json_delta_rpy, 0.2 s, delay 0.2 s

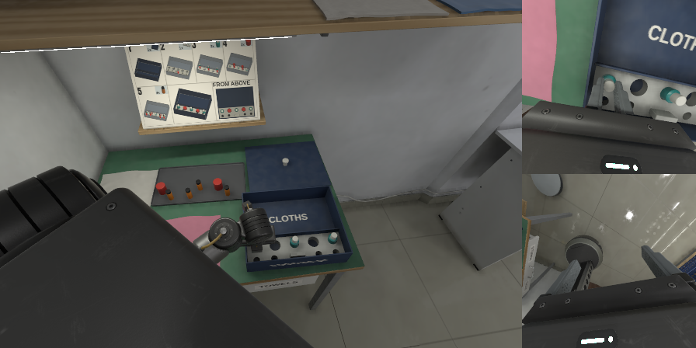R 437 -486 409, 0 0 -100, 0 -100 0, 110. L 372 274 66, 16 16 -97, 69 -73 -1, 19. Base. Head 38 50. Camera 111 47 830, 51 39 -77, 61 -79 0

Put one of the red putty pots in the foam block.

{"left": {"position": {"x": 0.1, "y": 0.1, "z": 6.0}, "grip": 0.31}}
